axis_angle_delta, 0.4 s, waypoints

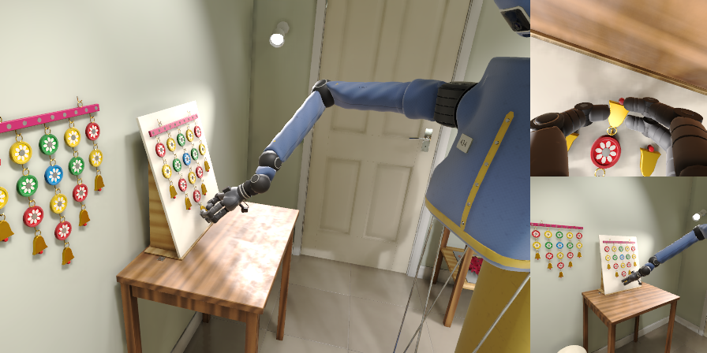R 882 -453 92, 79 -21 -57, 13 98 -18, 20, tips 0 -24 159, 15 16 160, -15 21 161. Base. Camera 770 806 720, -9 -93 -35, -100 7 6

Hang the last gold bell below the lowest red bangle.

position: 0.6 -0.1 -0.9; rotation: -0.28 -0.96 0.01 9.3; gripper: 0.5; thumb: 0.0 1.0 -0.4; index: 0.0 -0.6 -0.3; middle: 0.0 -1.2 -0.7
base: 0.0 0.0 0.0
